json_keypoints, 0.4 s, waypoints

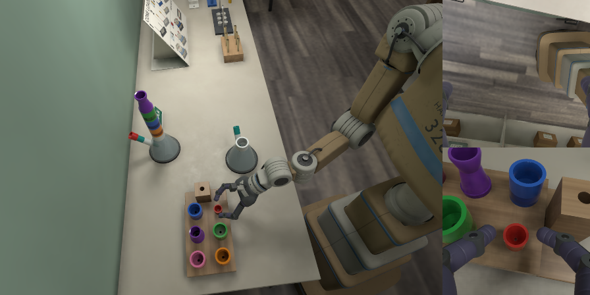R 541 -206 67, 75 -6 -65, -8 -100 1, 41, tips 0 -29 146, 0 29 146. L 335 465 527, 0 0 -100, 0 -100 0, 126, tips 0 75 146, 0 -74 147. Base. Camera 594 71 888, -14 -51 -85, -94 34 -5
{"right": {"points": [450.2, -198.4, 145.8, 543.1, -175.8, 67.2, 538.2, -236.4, 67.5], "thumb": [0.0, -28.7, 145.8], "index": [0.0, 28.6, 146.3]}, "left": {"points": [335.6, 465.6, 647.4, 335.5, 392.3, 527.5, 335.4, 538.4, 527.3], "thumb": [0.0, 74.5, 146.0], "index": [0.0, -74.1, 146.5]}, "base": [0.0, 0.0, 0.000]}

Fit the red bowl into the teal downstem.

{"right": {"points": [452.7, -198.7, 123.7, 545.2, -180.8, 45.1, 541.2, -231.7, 45.3], "thumb": [0.0, -23.0, 145.8], "index": [0.0, 23.2, 146.3]}, "left": {"points": [335.7, 465.6, 647.3, 335.6, 392.5, 527.4, 335.5, 538.6, 527.3]}}
